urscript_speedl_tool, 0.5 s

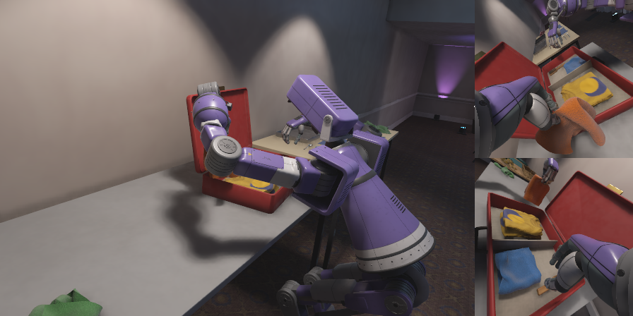R 312 421 1625, -9 100 -2, -95 -9 -30, 30, tips 15 25 124, 21 69 125, 4 69 125, -13 69 122. L -31 351 1263, 0 100 0, -40 0 -92, 1, tips 13 -35 124, 22 -51 126, 4 -50 127, -13 -47 122. Base. Camera 604, 3 31 95, 100 -9 0

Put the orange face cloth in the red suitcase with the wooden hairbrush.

speedl(in_tool([0.000, 0.000, 0.000, 0.00, 0.00, 0.00]), a=5) # right
rq_move(176) # right
set_thumb([0.000, 0.000, 0.000]) # right
set_index([0.000, 0.000, 0.000]) # right
set_middle([0.000, 0.000, 0.000]) # right
set_ring([0.000, 0.000, 0.000]) # right
speedl(in_tool([0.000, 0.000, 0.000, 0.00, 0.00, 0.00]), a=5) # left
rq_move(255) # left
set_thumb([0.000, 0.000, 0.000]) # left
set_index([0.000, 0.000, 0.000]) # left
set_middle([0.000, 0.000, 0.000]) # left
set_ring([0.000, 0.000, 0.000]) # left
set_base([0.000, -0.146, -0.059])
